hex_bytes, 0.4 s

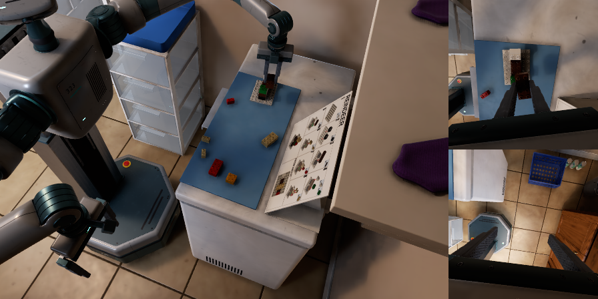R -308 844 252, 0 100 0, -34 0 -94, 128. L 202 951 967, 1 100 0, 99 -1 -17, 30. Base. Camera 1927, 1 84 55, 100 -1 0

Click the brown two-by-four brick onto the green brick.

8008008008008008000007F476B8D4805801916FFF800800800
